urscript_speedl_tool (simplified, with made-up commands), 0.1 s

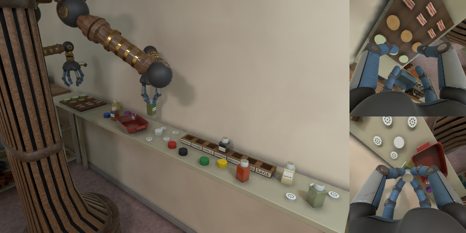R -142 471 1389, -1 100 1, -78 -1 63, 27, tips 0 -23 179, 24 0 179, 0 23 179, -23 0 178. L -808 496 1873, 1 100 0, 77 0 -64, 75, tips 0 47 179, 47 0 179, 0 -47 179, -47 0 179. Base. Camera 1531, 0 39 92, 100 -1 0

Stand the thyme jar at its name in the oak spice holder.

right: speedl(in_tool([-0.054, -0.270, 0.052, 0.00, 0.02, 1.37]), a=5)
right: rq_move(239)
right: set_thumb([0.000, 0.000, 0.000])
right: set_index([0.000, 0.000, 0.000])
right: set_middle([0.000, 0.000, 0.000])
right: set_ring([0.000, 0.000, 0.000])
left: speedl(in_tool([0.000, 0.000, 0.000, 0.00, 0.00, 0.00]), a=5)
left: rq_move(157)
left: set_thumb([0.000, 0.000, 0.000])
left: set_index([0.000, 0.000, 0.000])
left: set_middle([0.000, 0.000, 0.000])
left: set_ring([0.000, 0.000, 0.000])
set_base([0.000, 0.000, 0.00])
